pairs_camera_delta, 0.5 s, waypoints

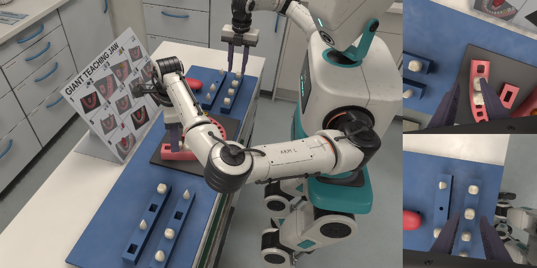R 139 -255 1227, -1 71 71, 95 23 -22, 41. L -83 25 955, -1 71 71, -16 -70 70, 41. Base. Camera 799, 0 -71 -70

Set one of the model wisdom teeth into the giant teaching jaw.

R: position x=-1 y=+0 z=+0 | L: position x=-20 y=+59 z=-60 rotation rx=+0.0 ry=-28.6 rz=-28.5 | base forward=+0 left=+0 turn_left=+0.0
